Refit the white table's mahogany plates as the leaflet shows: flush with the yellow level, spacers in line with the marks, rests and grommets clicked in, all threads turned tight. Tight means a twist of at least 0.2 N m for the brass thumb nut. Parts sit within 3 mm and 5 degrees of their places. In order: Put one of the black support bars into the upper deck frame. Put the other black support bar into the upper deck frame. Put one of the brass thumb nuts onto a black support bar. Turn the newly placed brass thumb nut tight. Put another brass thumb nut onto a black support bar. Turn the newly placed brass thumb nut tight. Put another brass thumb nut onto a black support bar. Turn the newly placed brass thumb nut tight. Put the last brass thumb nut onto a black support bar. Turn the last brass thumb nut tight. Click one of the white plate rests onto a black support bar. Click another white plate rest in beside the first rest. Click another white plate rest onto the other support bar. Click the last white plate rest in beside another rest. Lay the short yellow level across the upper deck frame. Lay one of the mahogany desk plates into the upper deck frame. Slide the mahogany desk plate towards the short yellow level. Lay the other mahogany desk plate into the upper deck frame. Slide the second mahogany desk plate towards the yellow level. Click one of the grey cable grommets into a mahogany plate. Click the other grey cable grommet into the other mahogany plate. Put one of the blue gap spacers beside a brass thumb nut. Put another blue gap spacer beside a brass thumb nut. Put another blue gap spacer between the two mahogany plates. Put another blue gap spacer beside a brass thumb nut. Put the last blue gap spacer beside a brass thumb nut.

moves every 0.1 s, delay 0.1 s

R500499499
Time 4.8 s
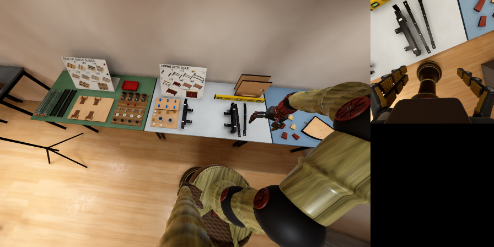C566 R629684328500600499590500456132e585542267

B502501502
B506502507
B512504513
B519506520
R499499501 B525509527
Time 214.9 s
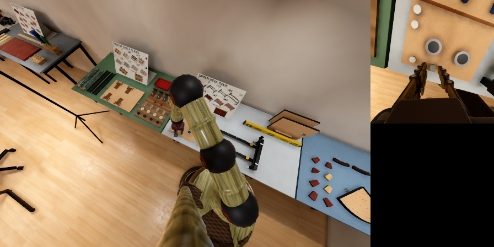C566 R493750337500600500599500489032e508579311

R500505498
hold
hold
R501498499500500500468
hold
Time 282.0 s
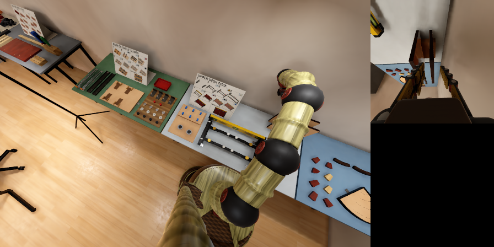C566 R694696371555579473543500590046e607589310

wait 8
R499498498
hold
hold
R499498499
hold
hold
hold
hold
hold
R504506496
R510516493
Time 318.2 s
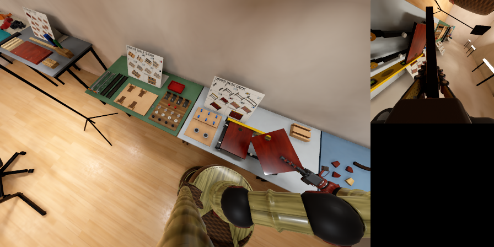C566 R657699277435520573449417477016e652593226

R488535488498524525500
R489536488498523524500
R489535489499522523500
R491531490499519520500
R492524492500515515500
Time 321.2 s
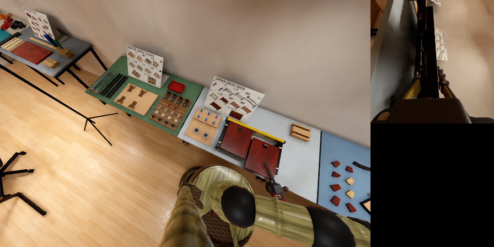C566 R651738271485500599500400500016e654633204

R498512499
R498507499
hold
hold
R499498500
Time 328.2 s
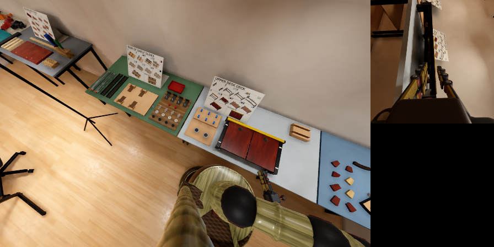C566 R647743256485499599500400499028e651639191

R499499500
hold
hold
hold
R498488500
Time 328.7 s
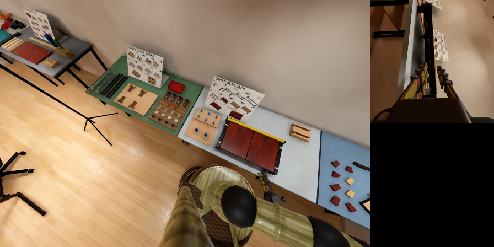C566 R647743255484500599500400500028e650639189

R498477500
R498464501499499499500
R494457503499495497537
R484457512497486492500
R473463520495476486500
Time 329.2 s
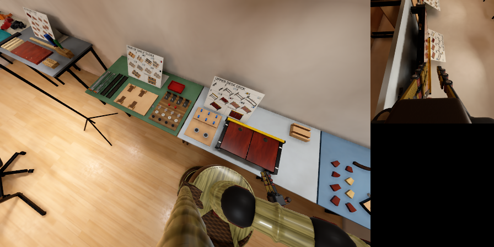C566 R646731256482501598499400501028e650626191

R466472526493470482500
R465479527493468481500
R464485526495468481500
R465488524497468481500
R466492524499467481500
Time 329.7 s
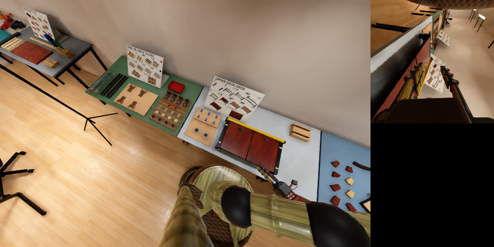C566 R631718267443522579468405504053e651599215

R467495524500467481500
R467498524502467481500
R467499524503468482500
R468500523504468482500
R469501523505468483500
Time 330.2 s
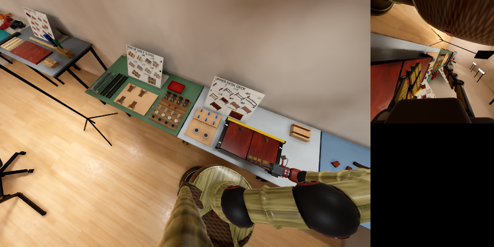C566 R614716279420546539444421477065e642583246

R470502523507467484500
R470503523508467484500
R470503522509467485500
R470502522510468486500
R471502522510468487500
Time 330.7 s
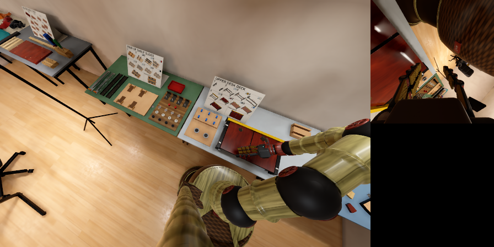C566 R600718290426567499450442436065e623572272

R472502523511468488500
R472503523511467489500
R471504523512467490500
R472505523512467491500
R473505523513467492500
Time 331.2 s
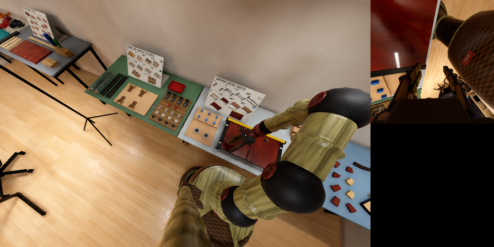C566 R586721302450583475488465407065e599565288

R473506522513467493500
R474506522514467493500
R474509522514467494500
R474511522514467495500
R474514522513466496500e465505514
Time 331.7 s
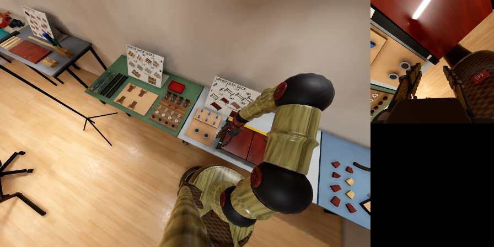C566 R572725314478594474541484410065e577562295

R474516523513466496500e467508513
R474518523514467497500e469511512
R475520521514468498500e472513511
R478518518512471498500
R481516515510475498500
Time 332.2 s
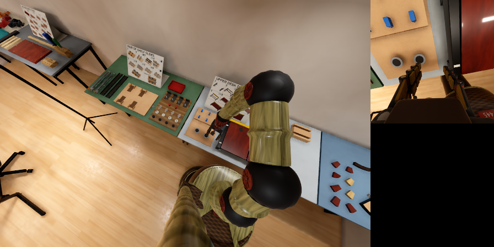C566 R559734326496599488585497447065e560565301

R486511512508481499500
R491507508506487500500
R496503503
hold
R501498499501500500500
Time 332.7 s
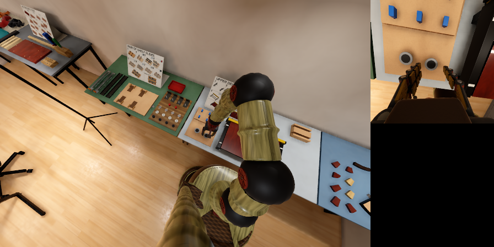C566 R553740332500600499597500475065e553570303

hold
hold
hold
hold
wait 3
R502499498
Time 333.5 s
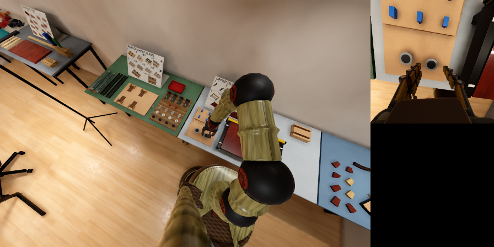C566 R553740332500600500597500475065e553570303

R503499498
hold
hold
hold
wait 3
R498505499
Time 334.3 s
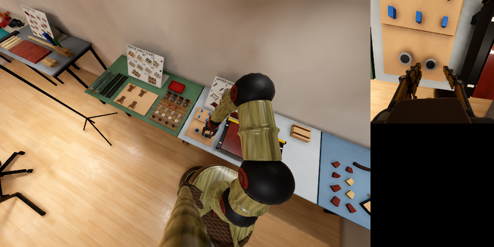C566 R553740332500600500597500475065e554570303

R497512500
R496517500
R497517501
R499515500
R500512499
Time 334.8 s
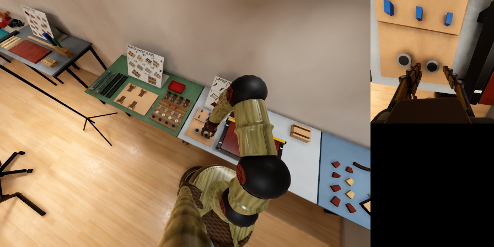C566 R552747332500600500597500475065e552576307

R500506498
R500501498
hold
R501498498500500501460
R501499499500500501460
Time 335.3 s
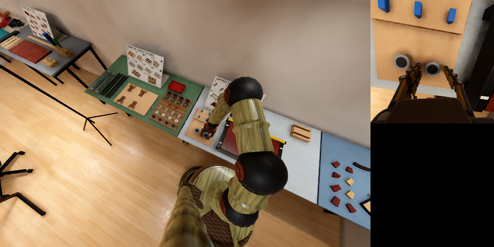C566 R552750332500600500597500475065e552579309

R501499499500500500460
hold
R500498498500500500460
R500498499500500500460
R500498499500500500460
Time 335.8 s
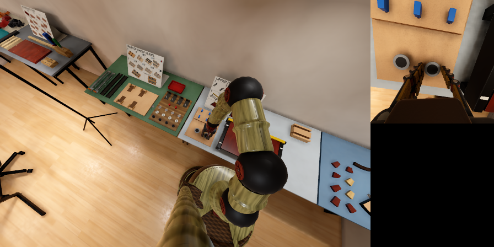C566 R552751332500600500597500475047e553579309

R500499499500500500490
R500499499500500500490
R501498499500500500490
hold
hold
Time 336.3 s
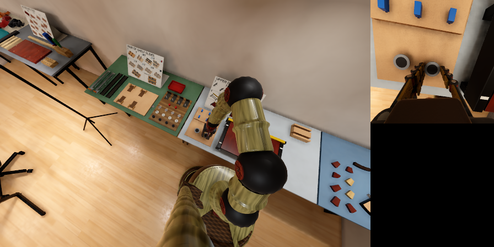C566 R552751332500600499597500475046e552579309

hold
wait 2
R500489498
R500478498
R501464499501501500500
R505456498500502500500
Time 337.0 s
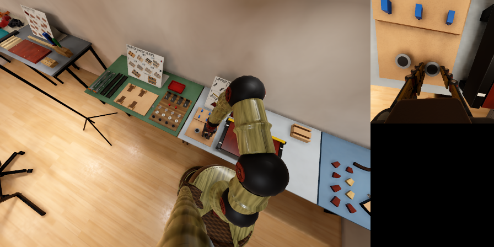C566 R552747332500600500597500475046e553575307

R523455498500503500500
R544462496499503500500
R561475495499503500500
R569486495500504500500
R572493494500504499500
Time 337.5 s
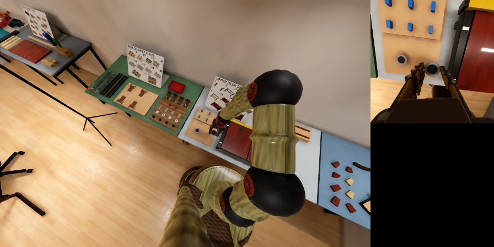C566 R567728332499600500596501471046e564560296

R572495494500503499500
R571496494499503498500
R571496494499503498500
R572496494500503498500
R572496493500503499500
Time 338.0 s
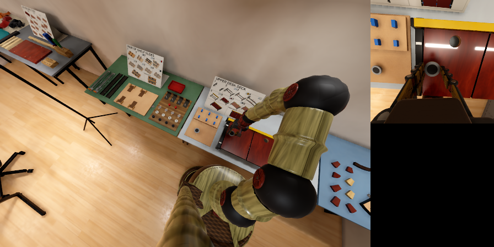C566 R598726330499600500594501466046e585560291

R572496493500503499500
R572496494500503498500
R572496494499503498500
R572496494499503499500
R570496494500503499500
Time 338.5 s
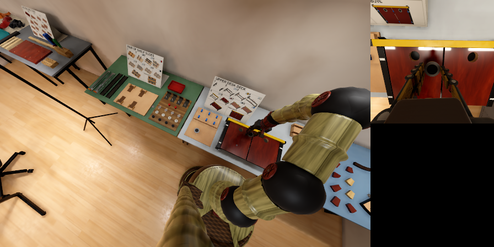C566 R636724327499600500592501461046e604564286

R566497494
R558498494500502498500
R547499495500502499500
R529504497500502499500
R514507499
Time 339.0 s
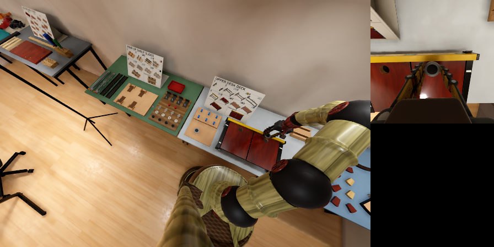C566 R667724325499600500590501457046e618572282

R503506499
hold
hold
hold
hold
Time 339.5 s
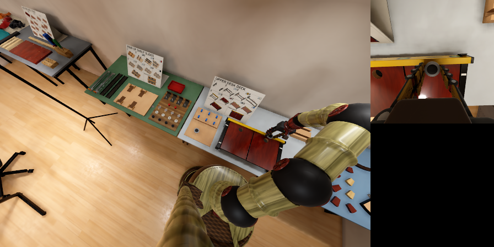C566 R671726325500600500590500456046e621574282

hold
R498499501
R497498501
hold
hold
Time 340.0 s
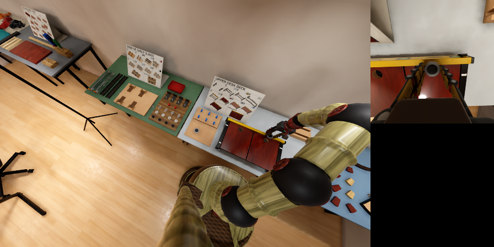C566 R671726325500600500590501456046e621575282

hold
hold
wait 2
R495500492
R491502484
R490507481
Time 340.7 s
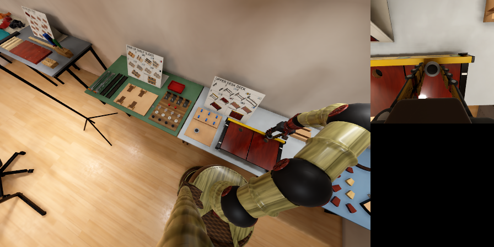C566 R670727323499600500590501456046e621574281

R492511484
R495513491
R497512496
R499507499
hold
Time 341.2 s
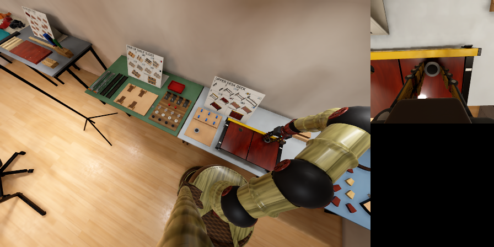C566 R668733318499600500590501456046e622576281

hold
hold
hold
R499502500
R499505500
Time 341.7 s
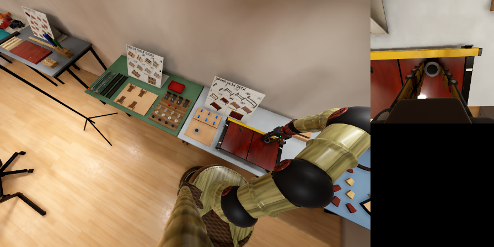C566 R668733318500600500590501456046e622576281

R498507500
R499505500
hold
R498502499
hold
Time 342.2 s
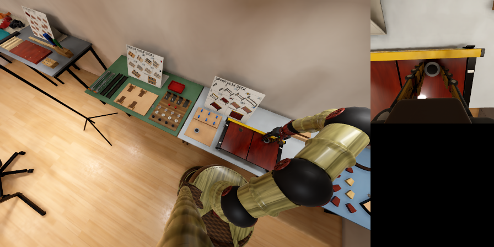C566 R668735319500600500590500456046e624578282

hold
R498498499
R498495499
hold
hold
R499495499
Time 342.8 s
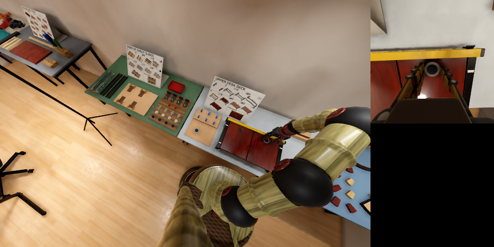C566 R667735318500600500590500456046e622578281

hold
hold
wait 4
R498498500
R498500500
hold
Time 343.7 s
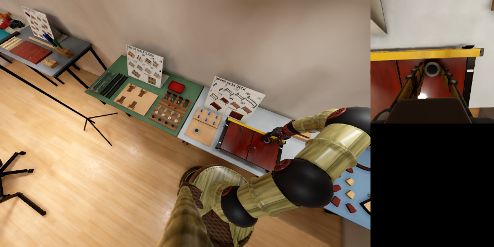C566 R668735318500600501590500456046e622577281

R499499499
hold
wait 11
R498498500
R498498501
R499498503
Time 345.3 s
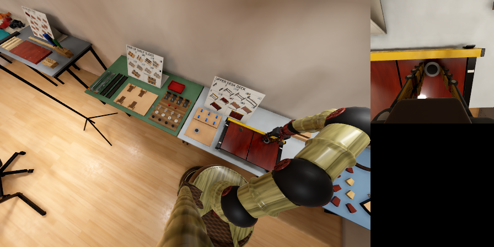C566 R668735318500600500590500456046e623578281

R500498504
hold
hold
R500498501
R499498500
hold
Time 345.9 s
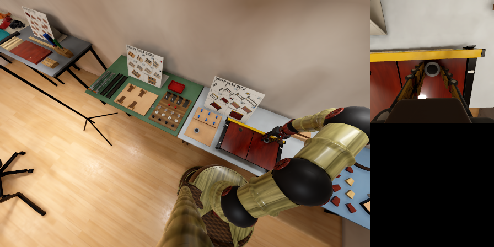C566 R668735319499600500590500456046e623578282

hold
hold
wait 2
R499498500500500500514
hold
hold
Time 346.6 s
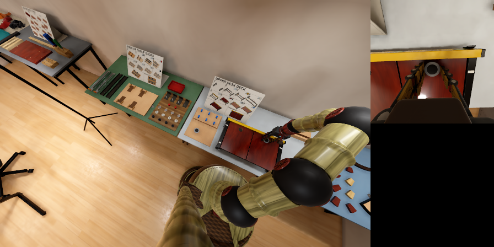C566 R668735319499600500590500456046e623578282

hold
hold
hold
hold
hold
R498489499
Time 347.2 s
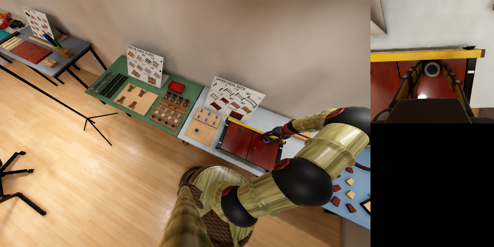C566 R668735319499600500590500456060e623578282

R496481500500499500504
R483479503500497499500
R466485506500494500500
R449493509500491500500
R440497512500490500500
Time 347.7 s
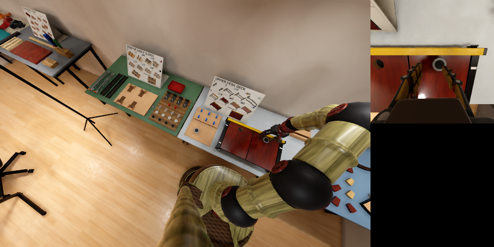C566 R659729321500600500592500461061e617572282

R433500512500489500500
R432500513500489500500
R431501512500489501500
R431501512500490501500
R432501512500490501500
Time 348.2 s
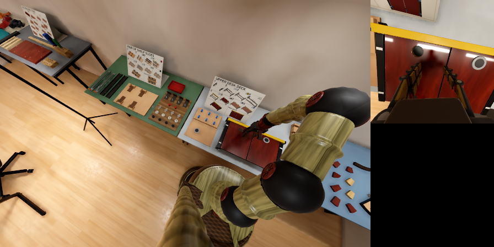C566 R626729327501600500598499480064e601566288

R432501512500489501500
R432501512501489501500
R432501512501489502500
R432501512500489502500
R433501512500489501500
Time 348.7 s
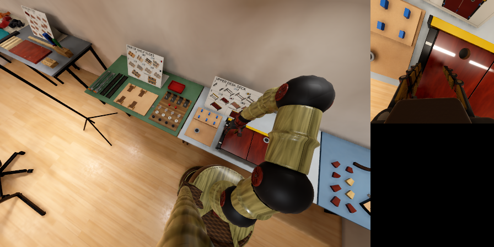C566 R592730333501600500600499498064e581564295

R433502512500490501500
R432501512501490502500
R432501512501490502500
R433501512500489502500
R435503511500489501500
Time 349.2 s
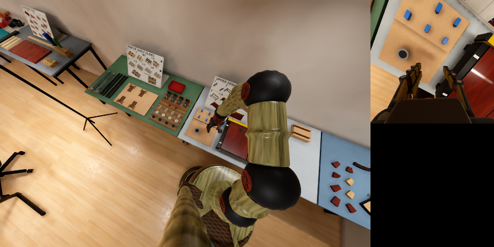C566 R558732339501600500599499517064e559564300

R439506511500490501500
R450512508500491502500
R464516507500492502500
R482518503501494502500
R494516501501496501500
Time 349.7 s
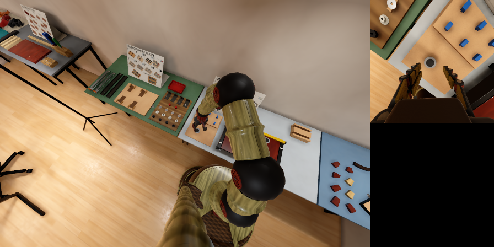C566 R534738344501600499595499533064e542570304

R500509499
R501503498500499501500
hold
hold
hold
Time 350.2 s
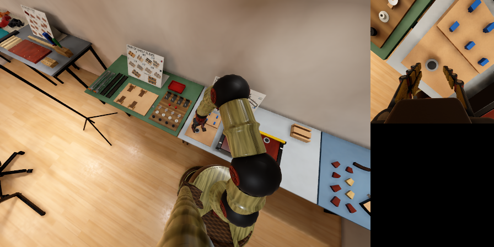C566 R533742344500600500594500535064e540574306

hold
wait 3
R502498499
hold
hold
hold
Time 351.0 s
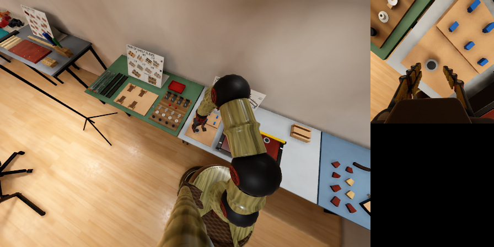C566 R533741344500600500594500535064e540574306

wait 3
R500504498
R499510498
R498515498
R498516499
R499514498
R500510498
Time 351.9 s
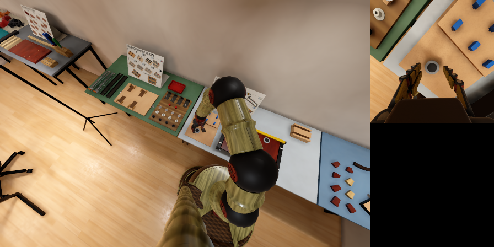C566 R532747344500600499594500535064e539579309

R501504499
hold
hold
R500498498500500500460
R500499499500500500460
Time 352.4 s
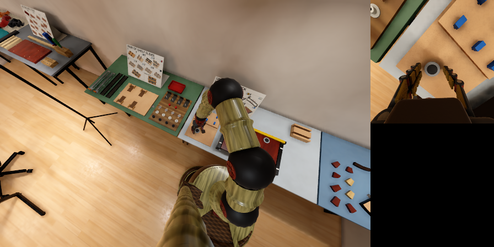C566 R532751344500600500594500535064e539582310

R500499499500500500460
hold
hold
R501498498501500500460
R501498498500500500460
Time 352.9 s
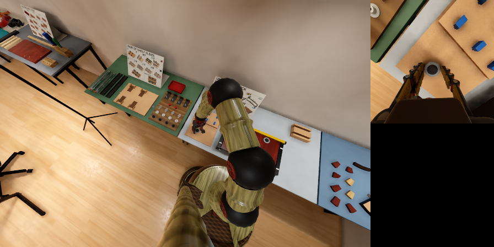C566 R532751344500600500594500535047e539582310

R500498499500500500490
R500498500500500500490
R500498499500500500490
hold
hold
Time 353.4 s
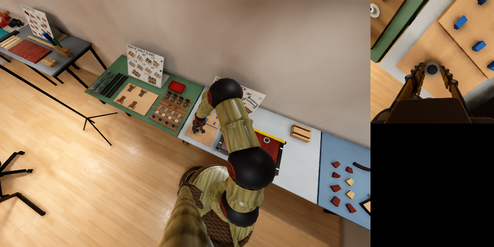C566 R532751344500600499594500535046e539582310

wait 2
R501489499
R501478499501501500500
R505466499501505500500
R512461498500510500500
R532465500500513500500
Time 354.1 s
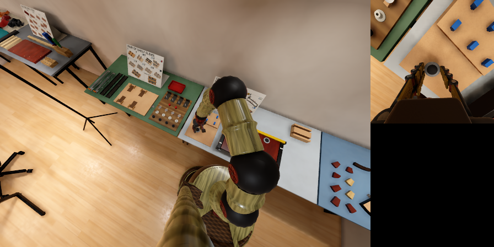C566 R533743344500600500595500533046e540576306

R552474501499515500500
R566483502499516500500
R570487503499516500500
R570491502500515499500
R569491501500515498500
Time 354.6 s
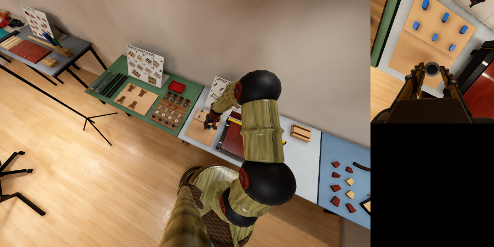C566 R558731345499600500600501507046e558566302

R569491501500515498500
R570491501500515499500
R570492501500515499500
R570492501500515499500
R569491502500514498500
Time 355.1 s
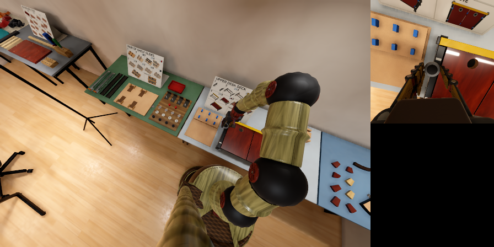C566 R592728347499600500598501481046e578565299

R565492501500514498500
R556494501500512499500
R546496500500510499500
R530502500500507499500
R515507500500504499500
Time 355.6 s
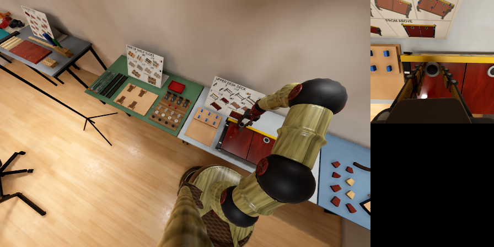C566 R621725348499600500592501460046e594568296

R505506499500502499500
R501501499
hold
hold
hold
